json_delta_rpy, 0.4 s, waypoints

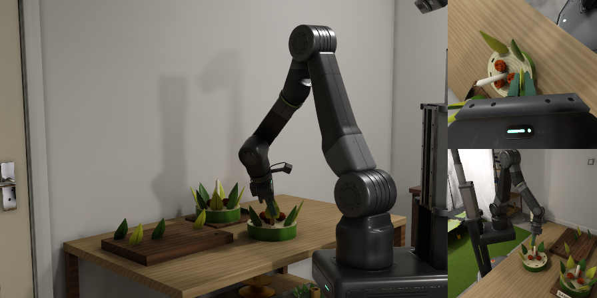R 236 -377 102, -32 -32 -89, 11 92 -37, 9. Base. Camera 536 1431 533, -8 -99 -13, -100 8 -1

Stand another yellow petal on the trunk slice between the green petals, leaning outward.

{"arm": {"position": {"x": 0.1, "y": 0.5, "z": -7.7}}}
